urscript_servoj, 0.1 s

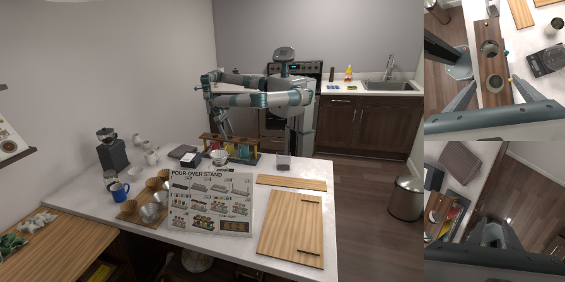R joints 104 44 -90 101 -79 97 86, 602 -249 263, 0 0 -100, -46 -89 0, 44. L joints 102 15 -104 84 109 -99 18, 596 88 181, -22 25 -94, 75 66 0, 104. Torso joints 789. Base. Camera 1239 1510 923, -30 -84 -45, -92 38 -10
servoj([1.8121, 0.7682, -1.5654, 1.7679, -1.3715, 1.7002, 1.4955]) # right
rq_move(167) # right
servoj([1.7828, 0.2564, -1.8170, 1.4605, 1.8996, -1.7314, 0.3140]) # left
rq_move(47) # left
set_torso([0.789])
set_base([0.000, 0.000, 0.0000])

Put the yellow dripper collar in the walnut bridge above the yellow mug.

servoj([1.8609, 0.7497, -1.5414, 1.7270, -1.3273, 1.7578, 1.4858]) # right
servoj([1.8500, 0.3910, -1.7844, 1.6276, 1.9275, -1.7345, 0.3498]) # left
set_base([0.000, 0.000, 0.0003])
